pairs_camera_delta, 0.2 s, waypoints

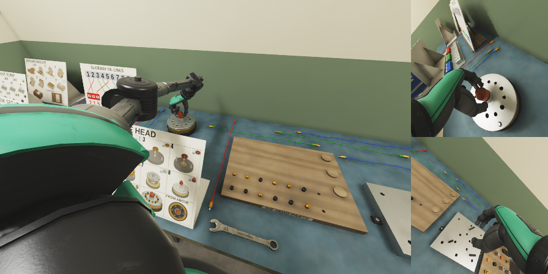R 629 90 263, 2 75 67, 24 -65 72, 31, tips 15 23 124, 24 70 125, 6 70 125, -10 40 66, -21 39 60. L -137 -130 836, 1 74 67, 93 25 -28, 38, tips 14 -20 124, 24 -73 125, 7 -74 125, -10 -40 66, -22 -39 59. Base. Head 43 40. Camera 558, -2 -75 -66

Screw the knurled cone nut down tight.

R: position x=-1 y=+0 z=+0 grip=+1 thumb thumb_x=+0 thumb_y=+0 thumb_z=-1 ring ring_x=+0 ring_y=+0 ring_z=+0 little little_x=+0 little_y=+0 little_z=+0 | L: position x=+0 y=+1 z=+0 rotation rx=-0.2 ry=+0.1 rz=+0.1 grip=-1 thumb thumb_x=+0 thumb_y=-1 thumb_z=+0 index index_x=+0 index_y=+0 index_z=+0 ring ring_x=+0 ring_y=-1 ring_z=-1 little little_x=+0 little_y=+0 little_z=-1 | base forward=+0 left=+0 turn_left=+0.0
